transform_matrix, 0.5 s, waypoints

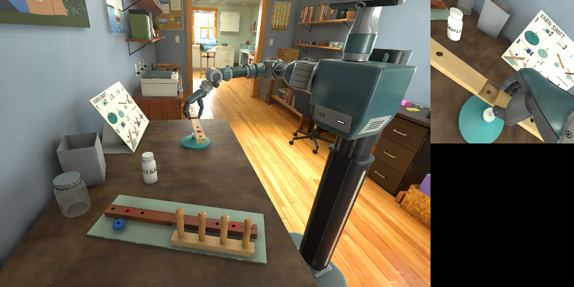R 387 -517 943, 1 7 -100, 99 -14 0, 30, tips 16 27 124, 20 72 125, 4 71 125, -13 70 122, -28 69 110. Base. Camera 712 452 1318, -37 -81 -46, -91 40 3
matrix: 0.138 0.990 0.011 0.387 0.988 -0.138 0.073 -0.517 0.074 0.000 -0.997 0.943; gripper: 0.030; thumb: 0.016 0.027 0.124; index: 0.020 0.072 0.125; middle: 0.004 0.071 0.125; ring: -0.013 0.070 0.122; little: -0.028 0.069 0.110
base: 0.000 0.000 0.000

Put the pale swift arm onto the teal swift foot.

matrix: 0.254 0.967 0.018 0.362 0.964 -0.254 0.078 -0.569 0.080 -0.003 -0.997 0.903; gripper: 0.015; thumb: 0.014 0.060 0.110; index: 0.021 0.056 0.121; middle: 0.005 0.057 0.120; ring: -0.013 0.065 0.120
